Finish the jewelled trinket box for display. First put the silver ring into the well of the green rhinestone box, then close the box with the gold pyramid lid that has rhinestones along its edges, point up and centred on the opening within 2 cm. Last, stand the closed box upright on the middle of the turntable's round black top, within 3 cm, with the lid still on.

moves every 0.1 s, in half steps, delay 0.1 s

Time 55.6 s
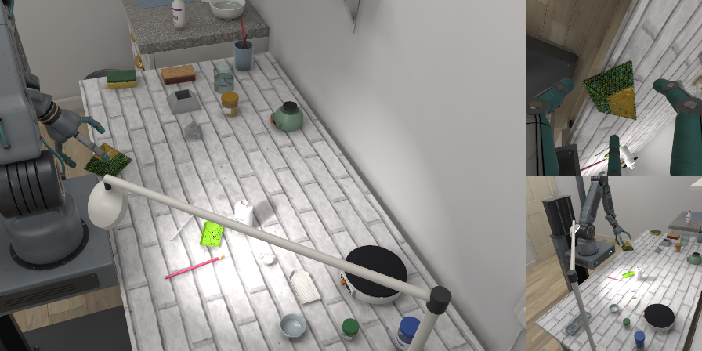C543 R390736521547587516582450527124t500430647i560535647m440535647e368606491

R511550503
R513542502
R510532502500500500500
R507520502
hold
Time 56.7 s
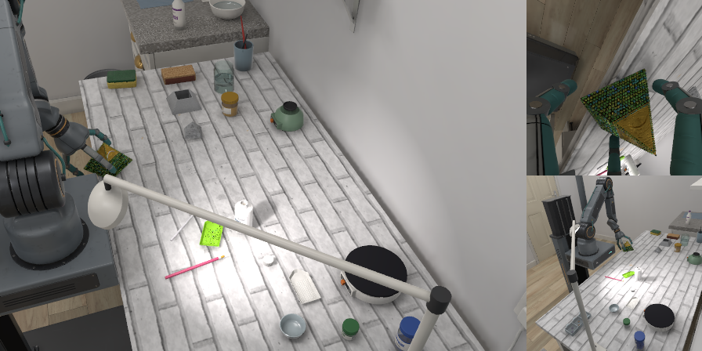C543 R393747522547587515582450527117t500435647i558534647m442534647e367615500

Ri497498500m504498500
Rt500501500i497498500
Rt500502500i496498500m504498500
Rt500503500i496498500m504498500
Rt500503500i496498500m504498500
Rt500503500i496498500m504498500
Rt500503500i496498500m504498500
Rt500503500i501500500m499500500
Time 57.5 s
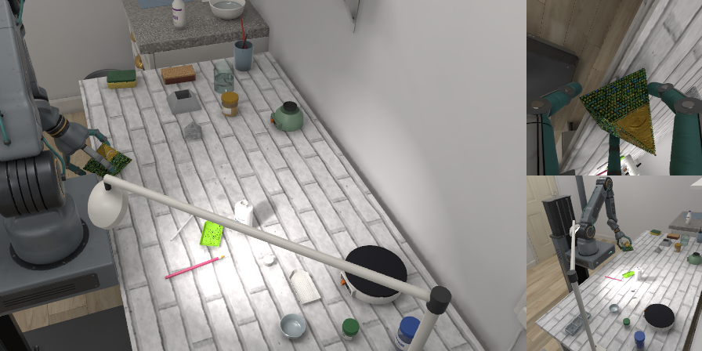C543 R393747522547587515582450527101t500441647i551530647m450529647e367615500

Rt500499500i498498500m502498500
Rt500505500i490494500m510494500
Rt500513499i480488498m520488498
Rt500519499i475486497m525486497
hold
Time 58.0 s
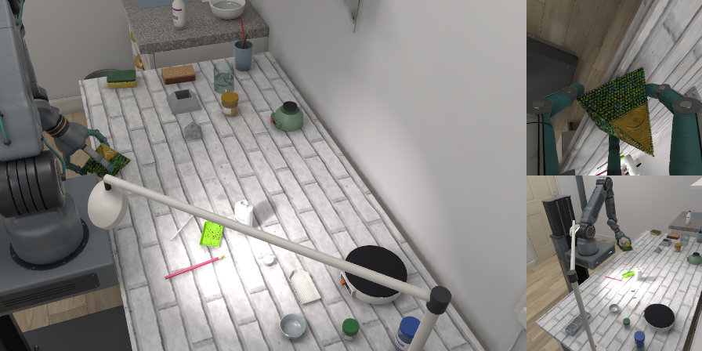C543 R393747522548587515582450527093t500446646i547528647m453528647e367615500

Rt500515499
Ri477485496m523485496
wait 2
R503482497
R506464497
R513438496
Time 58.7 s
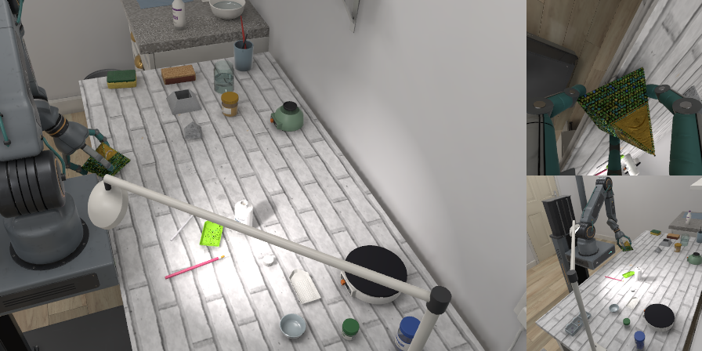C543 R393745522548586515582450527092t500447646i547528647m453528647e367614500

R526422493
R559424484500504500500
R593438474500506500500
R622460467499508501500
R635474463500508503500
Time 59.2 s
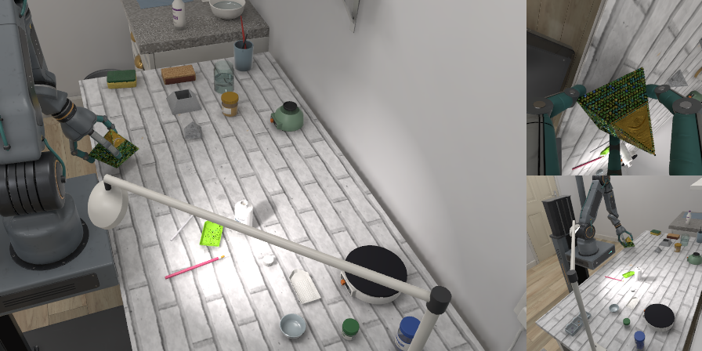C543 R406731519547587514583451525092t500447646i547528647m453528647e380601488

R637484463501508501500
R639488462500508500500
R637490460500508500500
R639490462500508500500i476486496m524486496
R639488462500508500500
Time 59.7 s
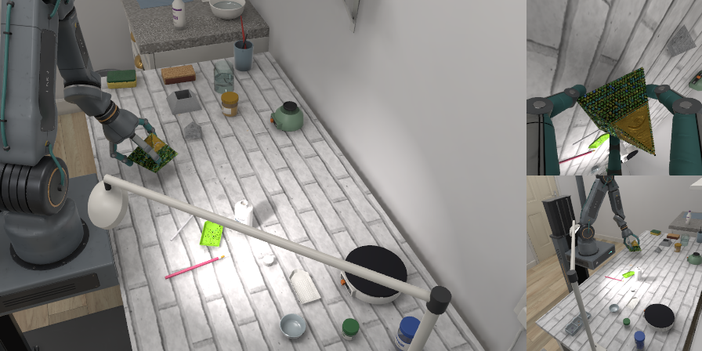C543 R434729512546588511585452521092t500447646i547528647m453528647e401598484

R637488463500508500500
R637488463500508500500
R637488463500508500500
R637488460500508500500
R639488462500508500500
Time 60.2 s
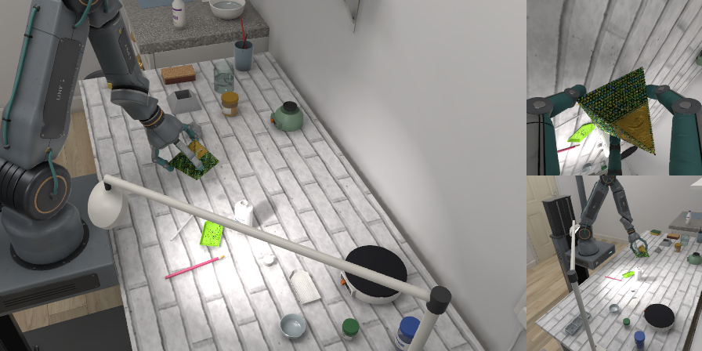C543 R463727505546588509587453516091t500447646i546528647m454528647e419598476

R639488462500508500500
R637488463500508500500
R636488462501508499500
R635488460501508499500
R634488453500508500500
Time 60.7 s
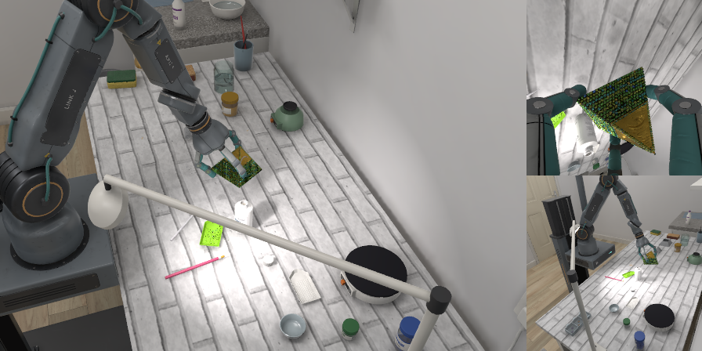C543 R489726499546589507588454511091t500447646i546528647m454528647e431600470

R631488444500508500500
R622488429499510499500
R611488414499510499500
R602488401499510499500
R598490396500510500500
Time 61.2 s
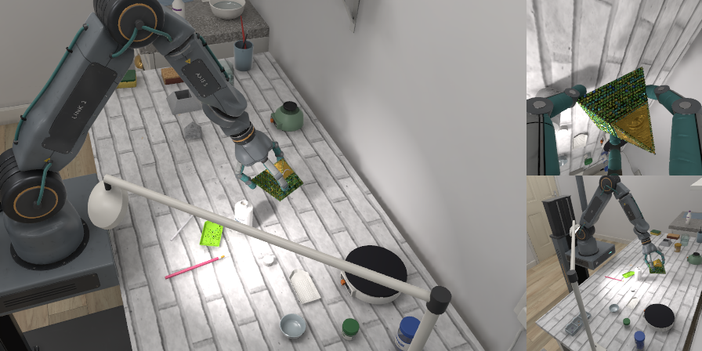C543 R517724483546589503589454505091t500447646i546528647m454528647e446605460

R595490393500510500500
R595490393500510500500
R595490393500510500500
R595490393500510500500i478486496m522485496
R595490393500510500500
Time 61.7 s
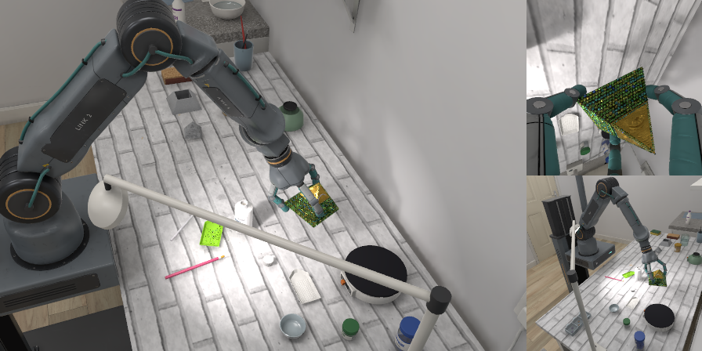C543 R537723462545589500589455498091t500447646i546528647m454528647e456610448

R592490393497512500500
R589492396497510500500
R586492402499510499500
R579496411500508500500
R570500422500508500500
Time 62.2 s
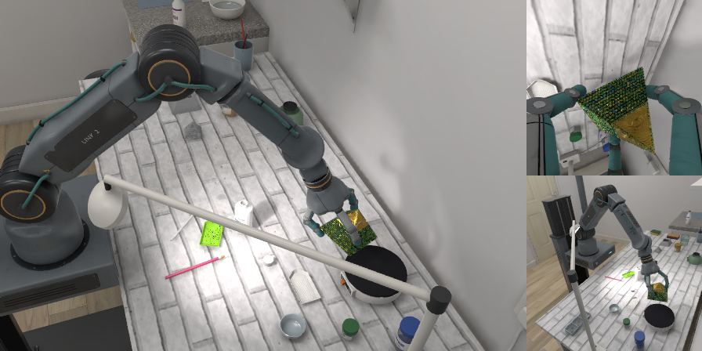C543 R554722443544589496589455492091t500447646i546528647m454528647e463616440

R561508436499506499500
R552516450499506499500
R540522463
R529522476
R518514487
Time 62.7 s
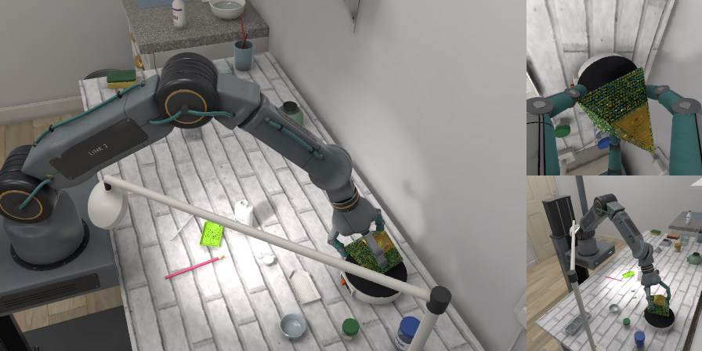C543 R566725431544590494589456489091t500447646i546528647m454528647e472627434

R507506493
hold
hold
hold
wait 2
R496496501
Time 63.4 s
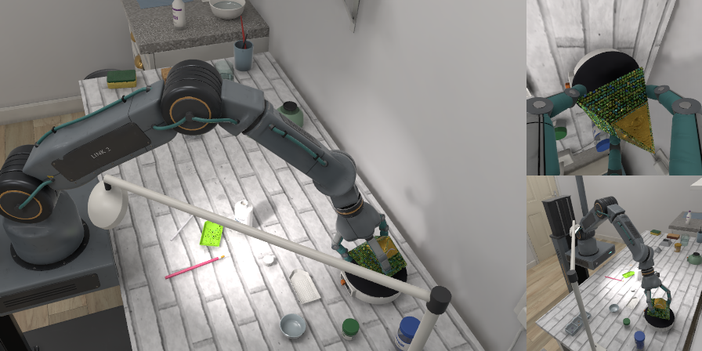C543 R567726430544589494589455489091t500447646i546528647m454528647e473628433

hold
hold
Rt500513500i478485496m522485496
hold
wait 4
R500506500501500504500
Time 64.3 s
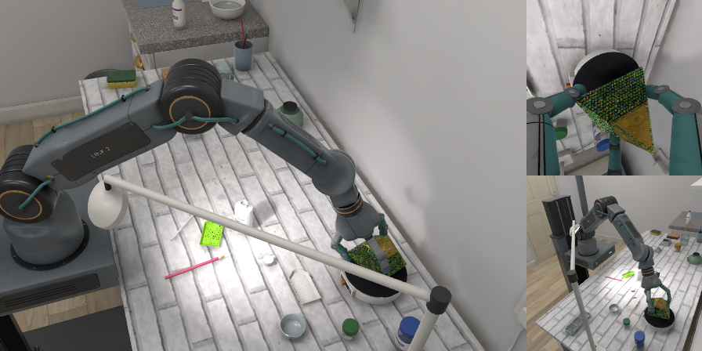C543 R567726430544589494589455489091t500447646i546528647m454528647e473628433

R500514500501500507500
R500522500502500511500
R501522499502500511500
R499522499501500510500
R499518499
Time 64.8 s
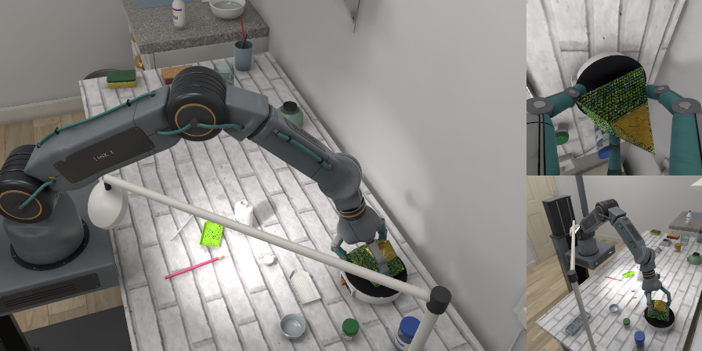C543 R567731430538592495592462488091t500447646i546528647m454528647e476632433

R499512499
Ri479485496
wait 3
Rt500511500i484488498m516488498
Rt500503500i495496500m506496500
Rt500499500i501501500m499501500
Rt500497500i503501500m497501500
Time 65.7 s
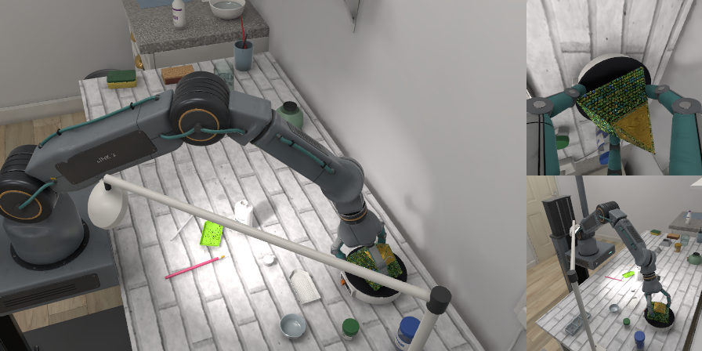C543 R567732430537593495592463488094t500446646i547529647m453529647e476634433

Rt500494500i504502500m496502500
Rt500481500i515507500m485507500
Rt500480500m485507500
Rt500484499i510504499m490504499
Rt500497500i503501499
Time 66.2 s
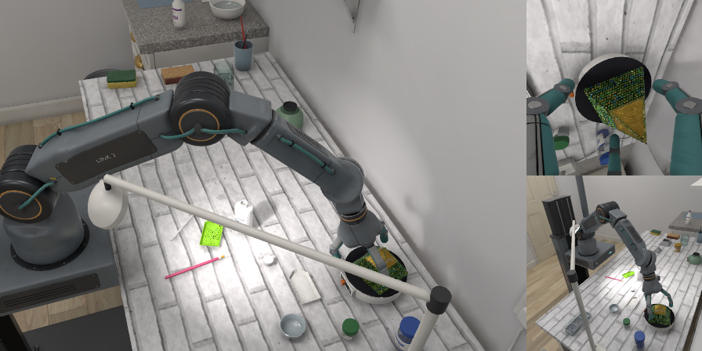C543 R567733430537593495592463488129t500425646i561536647m438536647e476634433

Rt500503501
Rt500504501
hold
R499496501
R496486501
R490472501
R483450502
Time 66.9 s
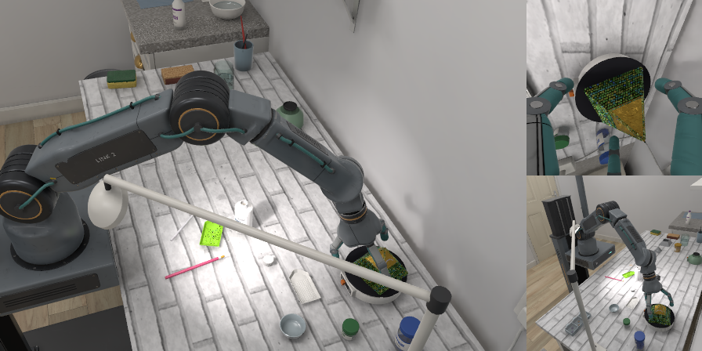C543 R567731430537593495592462488127t500428647i562536646m438536646e476632433

R479434503
R476420503
R477418502501500501500
R479422501
R482430501
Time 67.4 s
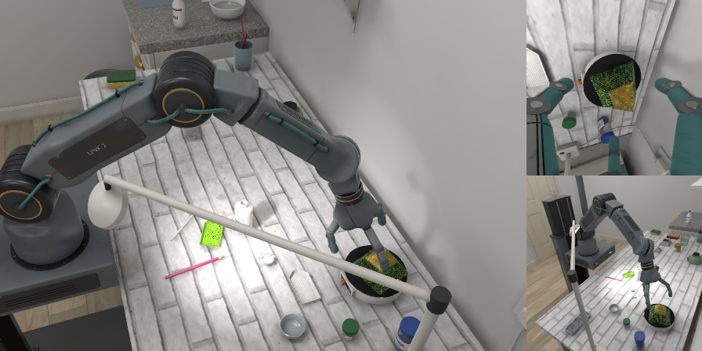C543 R563718431537593495592463488127t500428647i562536646m438536646e470624433

R484442501
R489452502
R491470502
hold
hold
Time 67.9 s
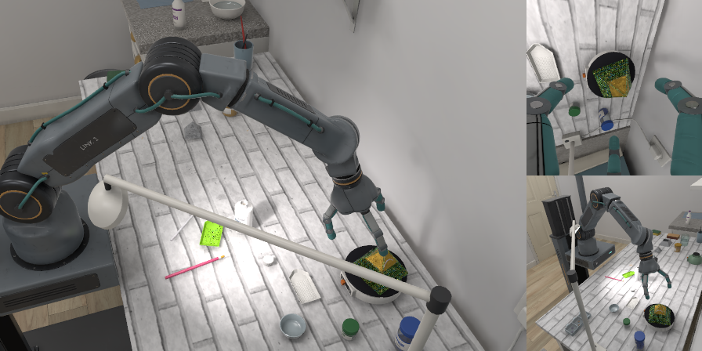C543 R560708431537593495592463488127t500428647i562536646m438536646e465618433

hold
hold
hold
hold
hold
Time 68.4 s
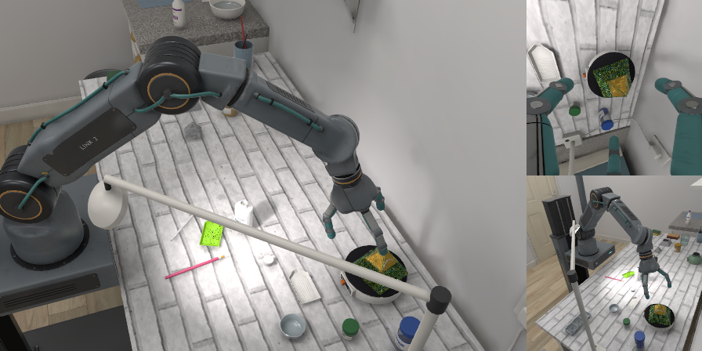C543 R560708431537593495592463488127t500428647i562536646m438536646e465617433

hold
hold
hold
hold
hold
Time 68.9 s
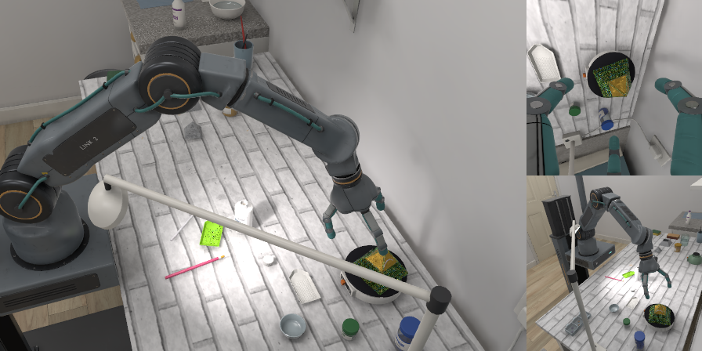C543 R560708431537593495592463488127t500428647i562536646m438536646e465618433

done
